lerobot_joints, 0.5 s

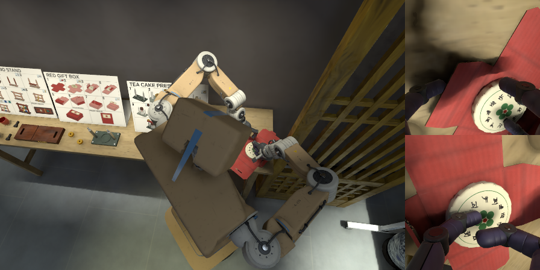R joints 88 -1 -113 83 -44 1 87, 371 48 31, 1 39 -92, 4 92 39, 0, tips 0 3 145, 0 12 108. L joints 96 27 -123 110 -44 -16 -58, 391 156 28, 22 -22 -95, 67 -67 31, 60, tips 0 38 138, 0 -38 139. Torso joints 503. Base. Camera -91 -234 1148, 23 42 -88, 82 -56 -5
{"right_j1.pos": 88.5, "right_j2.pos": -0.6, "right_j3.pos": -113.1, "right_j4.pos": 83.0, "right_j5.pos": -43.6, "right_j6.pos": 1.4, "right_j7.pos": 86.9, "right_grip.pos": 0, "right_thumb_x.pos": 0.0, "right_thumb_y.pos": 2.9, "right_thumb_z.pos": 144.8, "right_index_x.pos": 0.0, "right_index_y.pos": 11.6, "right_index_z.pos": 108.2, "left_j1.pos": 96.1, "left_j2.pos": 26.9, "left_j3.pos": -123.0, "left_j4.pos": 110.3, "left_j5.pos": -44.4, "left_j6.pos": -16.2, "left_j7.pos": -57.6, "left_grip.pos": 48, "left_thumb_x.pos": 0.0, "left_thumb_y.pos": 38.5, "left_thumb_z.pos": 137.9, "left_index_x.pos": 0.0, "left_index_y.pos": -38.5, "left_index_z.pos": 138.9, "t1.pos": 503.0, "forward.pos": 0.0, "left.pos": 0.0, "turn_left.pos": 0.0}

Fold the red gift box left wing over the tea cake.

{"right_j1.pos": 88.0, "right_j2.pos": -0.9, "right_j3.pos": -113.4, "right_j4.pos": 82.3, "right_j5.pos": -43.4, "right_j6.pos": 1.4, "right_j7.pos": 86.6, "right_grip.pos": 3, "right_thumb_x.pos": 0.0, "right_thumb_y.pos": -9.8, "right_thumb_z.pos": 150.1, "right_index_x.pos": 0.0, "right_index_y.pos": 12.2, "right_index_z.pos": 108.9, "left_j1.pos": 97.5, "left_j2.pos": 24.3, "left_j3.pos": -121.2, "left_j4.pos": 109.8, "left_j5.pos": -46.7, "left_j6.pos": -14.6, "left_j7.pos": -54.6, "left_grip.pos": 48, "left_thumb_x.pos": 0.0, "left_thumb_y.pos": 38.3, "left_thumb_z.pos": 138.1, "left_index_x.pos": 0.0, "left_index_y.pos": -38.1, "left_index_z.pos": 138.8, "t1.pos": 502.8, "forward.pos": -0.1, "left.pos": 0.0, "turn_left.pos": 0.0}
